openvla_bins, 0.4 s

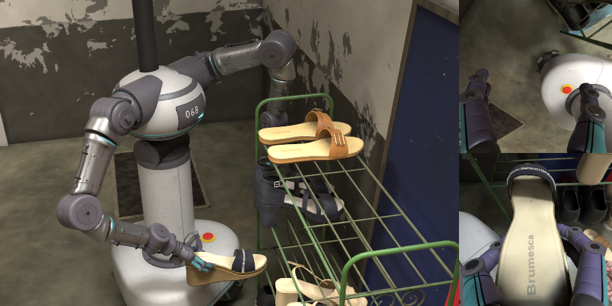R -57 291 1540, 78 43 46, 26 45 -86, 40, tips 0 -28 95, 8 24 97, -8 23 96. L 133 55 1731, 3 88 48, -57 41 -71, 83, tips 0 50 96, 8 -49 97, -8 -49 97. Camera 1371, -3 -88 -48

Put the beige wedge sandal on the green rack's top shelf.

101 107 78 128 100 112 77 128 128 128 128 128 128 128 128 128 128 128 128 128 128 128 255 128 128 128 128 128 128 128 128 128
